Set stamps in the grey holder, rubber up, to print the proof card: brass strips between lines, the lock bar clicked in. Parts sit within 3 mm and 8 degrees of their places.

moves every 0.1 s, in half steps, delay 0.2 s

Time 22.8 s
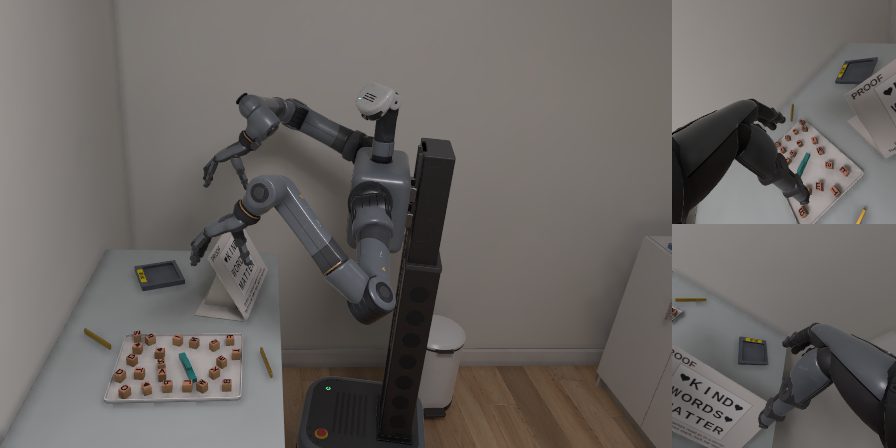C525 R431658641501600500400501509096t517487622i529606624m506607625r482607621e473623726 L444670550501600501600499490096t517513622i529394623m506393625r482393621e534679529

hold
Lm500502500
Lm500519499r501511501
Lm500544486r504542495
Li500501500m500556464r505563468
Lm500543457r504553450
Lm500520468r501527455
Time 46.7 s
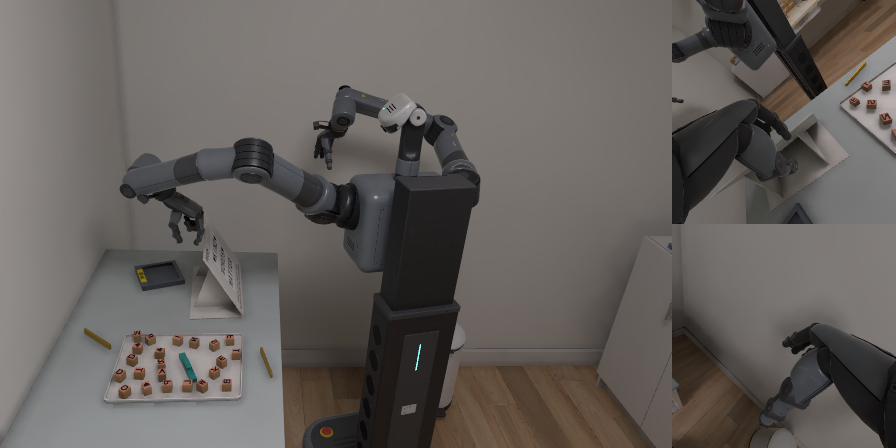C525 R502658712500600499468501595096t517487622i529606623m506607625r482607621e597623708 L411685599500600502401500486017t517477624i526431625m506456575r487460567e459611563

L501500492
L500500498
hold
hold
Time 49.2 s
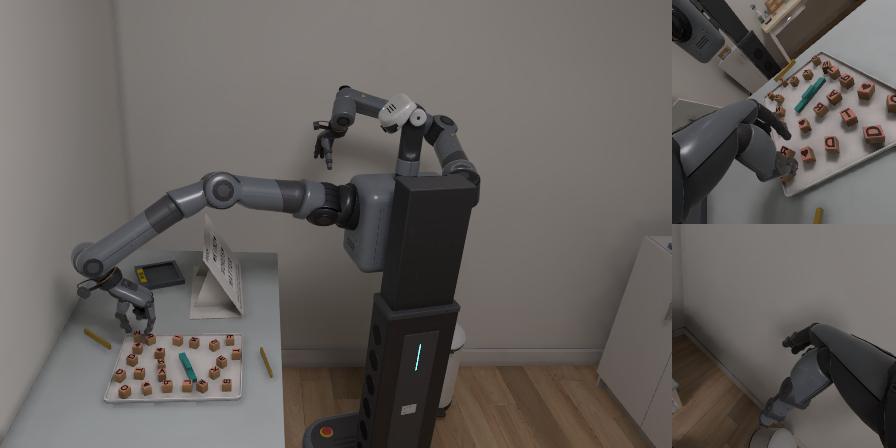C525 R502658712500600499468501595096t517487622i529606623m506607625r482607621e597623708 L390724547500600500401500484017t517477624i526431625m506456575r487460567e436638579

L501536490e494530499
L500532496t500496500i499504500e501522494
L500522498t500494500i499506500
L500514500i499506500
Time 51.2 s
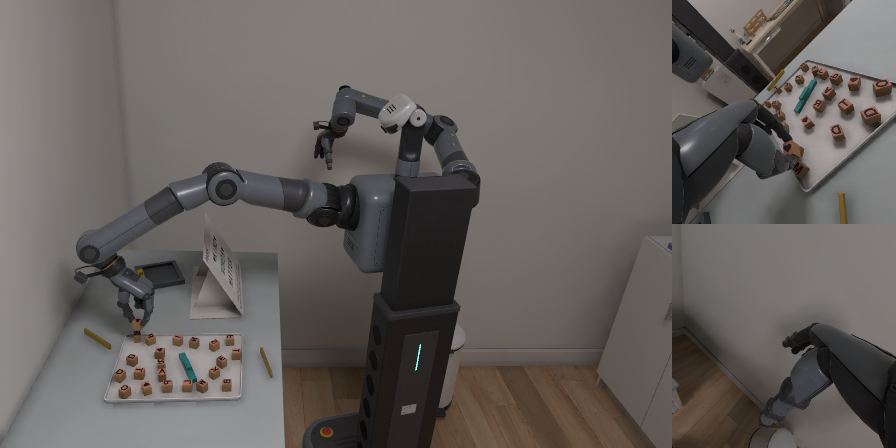C525 R502658712500600499468501595096t517487622i529606623m506607625r482607621e596623708 L387718561500600501404500528007t516470623i525438625m506456565r487458557e439630576

L471492635498602500500m500499499r500499500
L469490639500600500500
L471490635500598500500
L471492633500600500500
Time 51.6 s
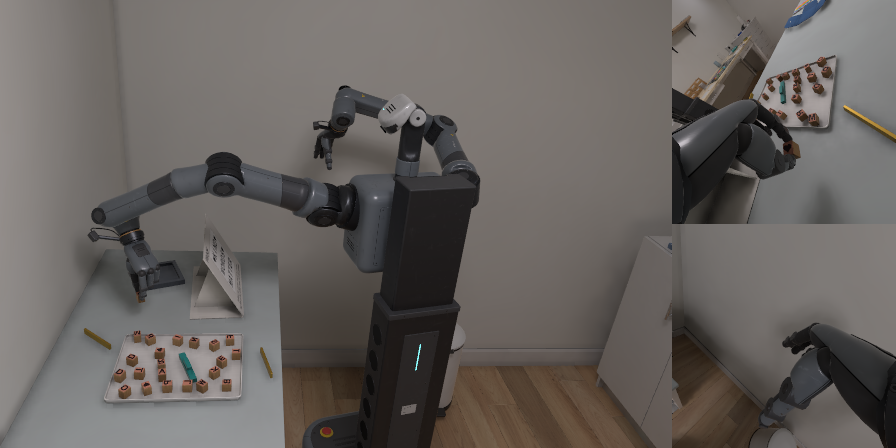C525 R502658712500600499468501595096t517487622i529606623m506607625r482607621e597623708 L381716590500600500448500585007t516470623i525438625m506455563r486457557e439627579

L471492634500600500500
L471492635500598502500
L474494632500598502500
L476504628500594500500
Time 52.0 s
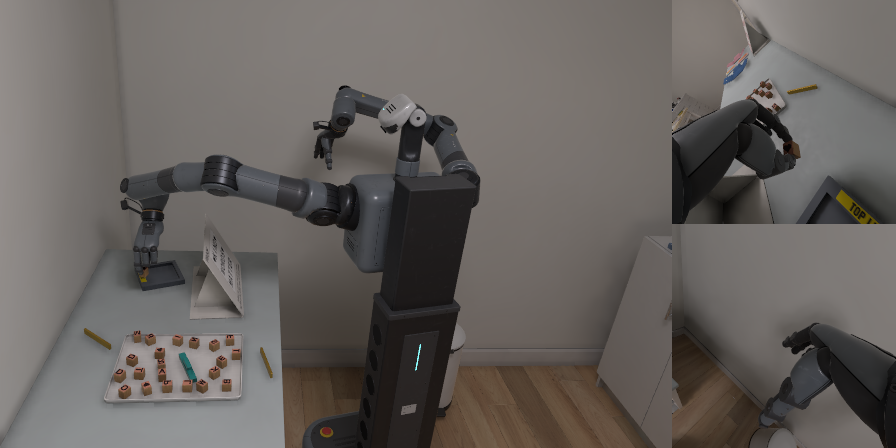C525 R502658712500600499468501595096t517487622i529606623m506607625r482607621e597623708 L375714615500600500510500600007t516470623i525438625m506455563r486457557e436630584

L477512618500588500500
L483520589500566500500
L489520555500542500500
L495514526502520500500
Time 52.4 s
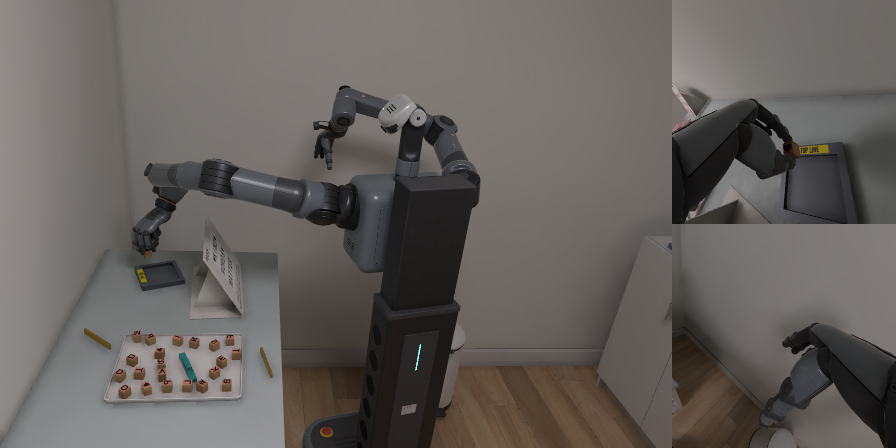C525 R502658713500600499468501595096t517487622i529606623m506607625r482607621e597623708 L371716639501600500566500575007t516470623i525438625m506455563r486457557e434635589

L499506506502508502500
L502502498
hold
L500502500
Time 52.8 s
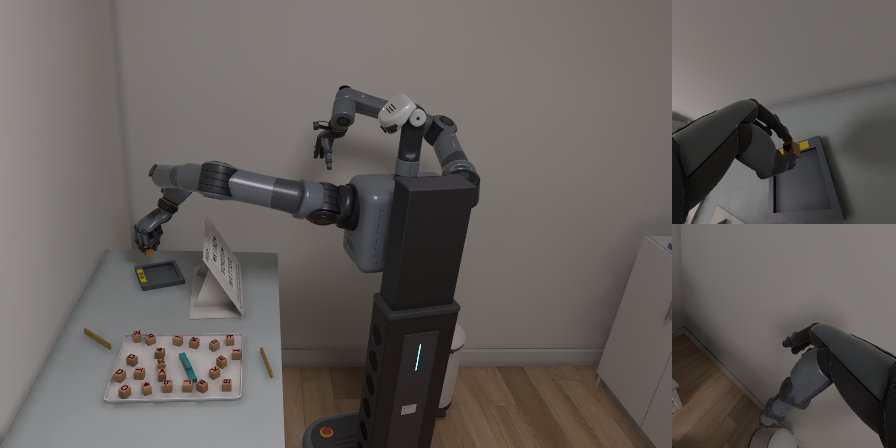C525 R502658712500600499468501595096t517487622i529606623m506607625r482607621e597623708 L370718642500600500573500568007t516470623i525438625m506455563r486457557e433635590

L494514501
L490526501
L490532503500502500500t504490498
L490530503502504500500e494510513
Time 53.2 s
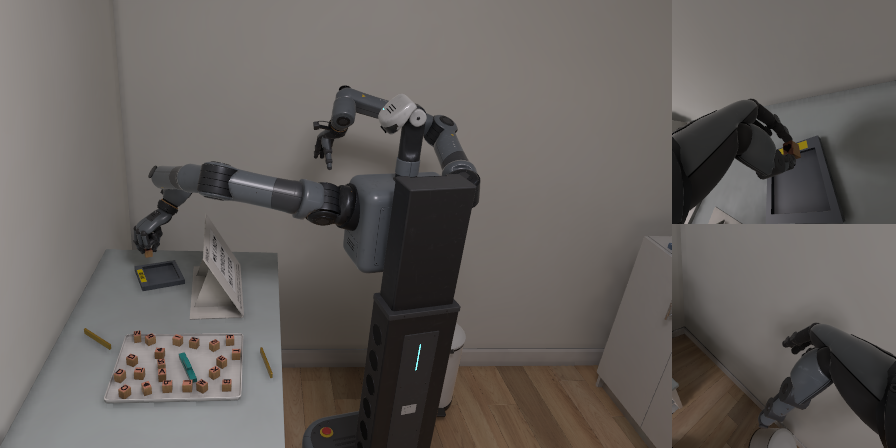C525 R502658712500600499468501595096t517487622i529606623m506607625r482607621e597623708 L369720643500600500573500568007t516470623i525438625m506455563r486457557e433637591

L494518501e497502510
L498504502
hold
hold
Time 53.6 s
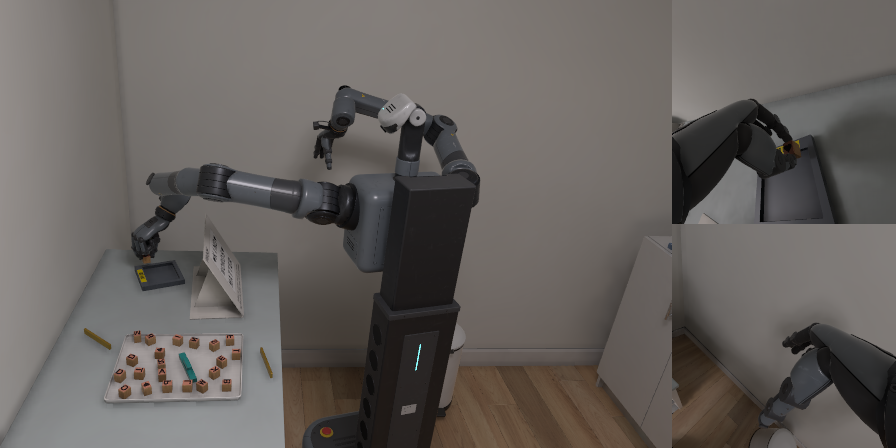C525 R502658712500600499468501595096t517487622i529606623m506607625r482607621e597623708 L367725643500600501574500567008t517471624i525438625m506455563r486457557e432638593

L500506498498506498500
L500516498498512498500
L500524498
L500530498
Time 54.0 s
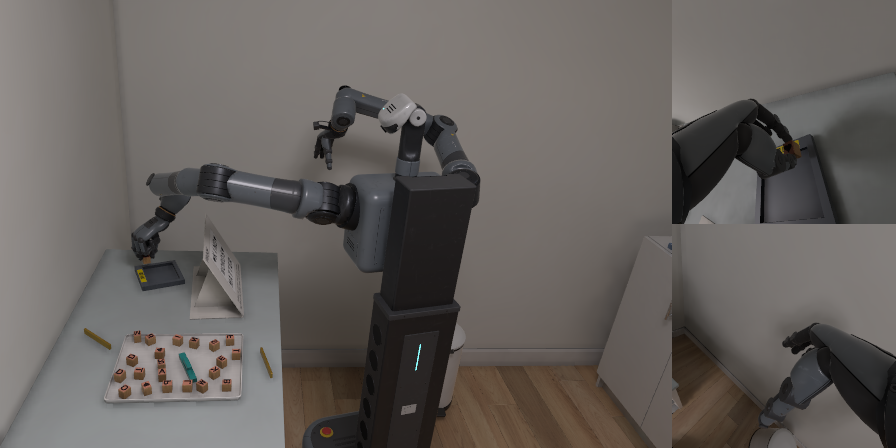C525 R502658712500600499468501595096t517487622i529606623m506607625r482607621e597623708 L367726643501600500577499564008t517471624i525438625m506455563r486457557e432638593

L500528500
L500522502
L498512504
L495506505
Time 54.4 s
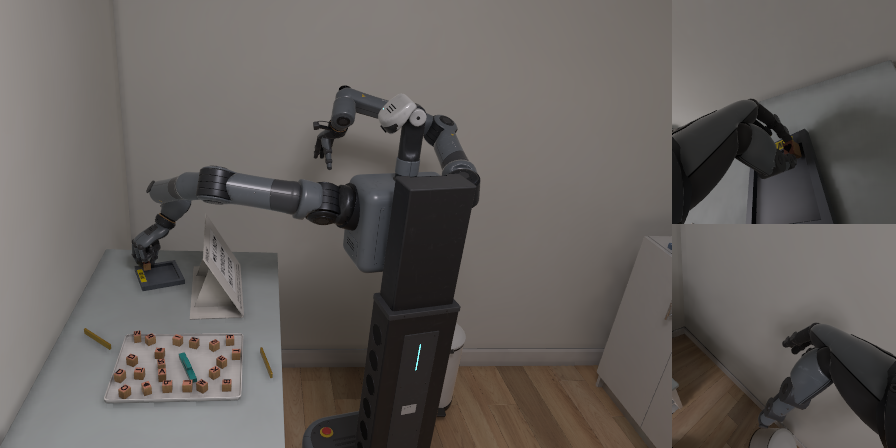C525 R502658712500600499468501595096t517487622i529606623m506607625r482607621e597623708 L367732643501600500578499563008t517471624i525438625m506455563r486457557e431641594

L497502506
L500502504t501490497
hold
L500500500
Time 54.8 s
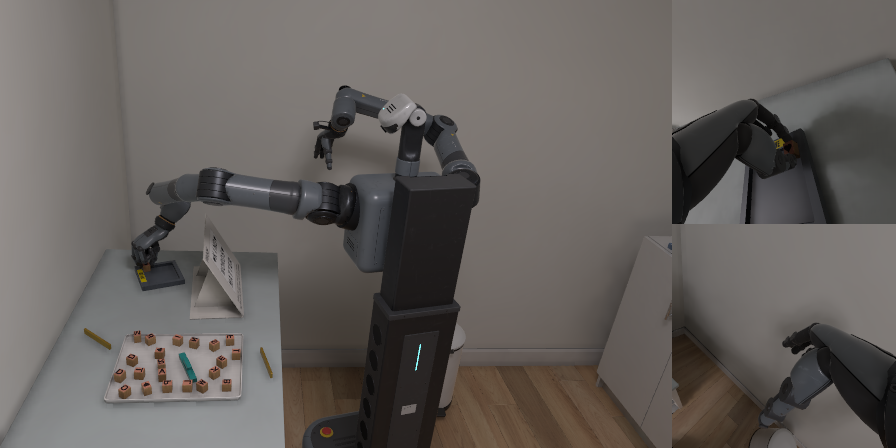C525 R502658712500600499468501595096t517487622i529606623m506607625r482607621e597623708 L367733644501600500577499563008t517471624i525438625m506455563r486457557e431642595

hold
hold
Lt501495499i499505499
L500498500t501500500i500501500
Lt500501500i500499500
